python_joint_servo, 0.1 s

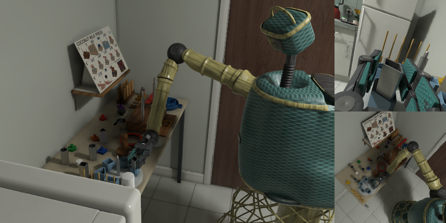R joints 108 30 26 111 82 -56 3, 678 2 85, 22 98 1, 98 -22 0, 43. Torso joints 581. Camera 427 1236 1005, 7 -89 -46, -100 -9 2
arm.servo_j([1.890, 0.528, 0.460, 1.941, 1.427, -0.982, 0.052])
arm.gripper.move(0.043)
torso.move(0.581)

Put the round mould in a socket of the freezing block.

arm.servo_j([1.893, 0.531, 0.458, 1.943, 1.423, -0.983, 0.053])
